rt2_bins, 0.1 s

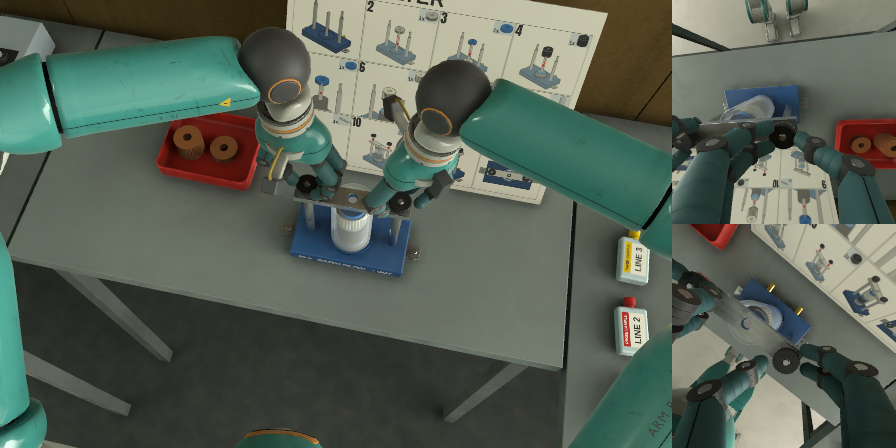R 487 -101 166, 1 13 -99, 60 -79 -10, 34, tips 0 -26 146, 12 25 147, -12 25 147. L 499 24 166, 0 -9 -100, 21 97 -9, 19, tips 0 19 144, 12 -18 145, -12 -17 146. Base. Camera 116 -65 905, 40 5 -91, 13 -99 0

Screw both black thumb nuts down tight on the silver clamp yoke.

0 128 129 128 126 122 170 186 128 128 128 128 128 128 128 128 128 127 128 128 131 124 86 246 128 128 128 128 128 128 128 128 128 128 128 128
